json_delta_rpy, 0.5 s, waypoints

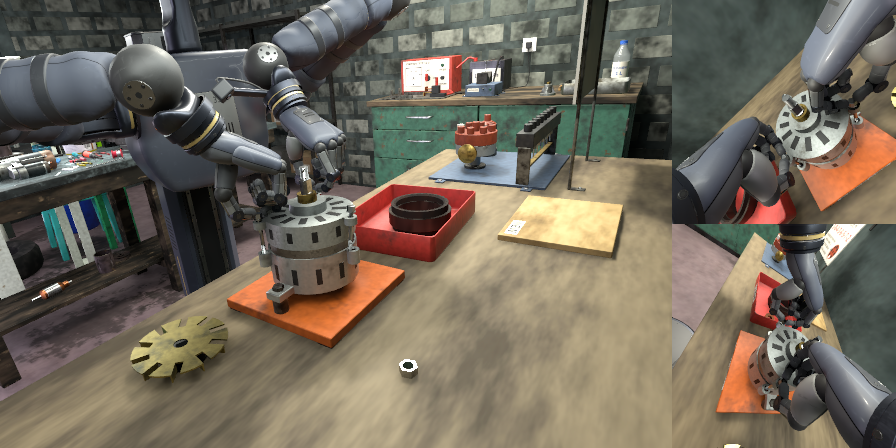R 500 -108 143, 0 -1 -100, 9 100 -1, 0, tips 18 37 105, 18 57 108, 7 43 70, -10 40 62, -21 40 56. L 461 18 143, -1 0 -100, -99 -16 1, 0, tips 18 -37 105, 18 -58 108, 7 -44 71, -10 -41 62, -21 -39 57. Camera 1002 -344 345, -75 55 -37, 62 78 -9

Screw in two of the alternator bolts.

{"right": {"position": {"x": -0.9, "y": -2.5, "z": 0.2}, "rotation": {"roll": 0.4, "pitch": 0.1, "yaw": -45.7}, "thumb": {"thumb_x": 0.9, "thumb_y": 9.0, "thumb_z": -5.0}, "index": {"index_x": 3.0, "index_y": -12.0, "index_z": -7.0}, "middle": {"middle_x": 0.0, "middle_y": 0.0, "middle_z": -5.0}, "ring": {"ring_x": 0.1, "ring_y": 0.5, "ring_z": -4.2}, "little": {"little_x": 0.1, "little_y": 0.4, "little_z": -3.2}}, "left": {"position": {"x": 1.3, "y": -2.1, "z": 0.2}, "rotation": {"roll": -0.2, "pitch": 0.0, "yaw": -46.1}, "thumb": {"thumb_x": 0.0, "thumb_y": -9.1, "thumb_z": -4.1}, "index": {"index_x": 2.0, "index_y": 12.0, "index_z": -6.7}, "middle": {"middle_x": 0.0, "middle_y": 0.0, "middle_z": -5.1}, "ring": {"ring_x": 0.0, "ring_y": -0.5, "ring_z": -4.3}, "little": {"little_x": 0.3, "little_y": -1.0, "little_z": -3.3}}}
